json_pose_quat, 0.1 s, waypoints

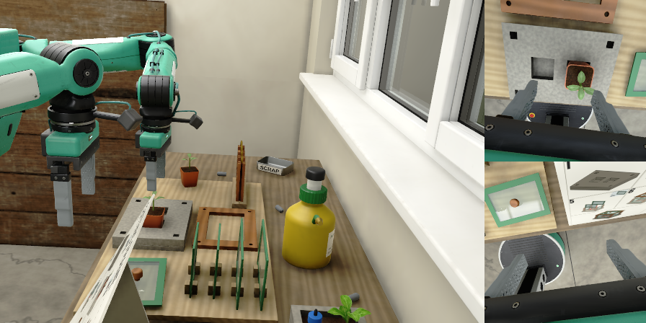R 440 -376 242, 0 0 -100, 0 -100 0, 110. L 510 -15 145, 1 0 -100, -10 -100 0, 75. Base. Camera 668 -1088 567, 4 95 -32, 100 -2 6
{"right": {"position": [0.440, -0.376, 0.242], "rotation": [0.001, -1.000, 0.000, 0.001], "gripper": 0.110}, "left": {"position": [0.510, -0.015, 0.145], "rotation": [0.001, -0.999, 0.048, -0.002], "gripper": 0.075}, "base": [0.000, 0.000, 0.000]}

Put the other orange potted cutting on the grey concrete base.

{"right": {"position": [0.440, -0.375, 0.242], "rotation": [0.000, -1.000, 0.000, 0.000]}, "left": {"position": [0.528, 0.077, 0.146], "rotation": [0.000, -0.976, 0.217, -0.001]}}
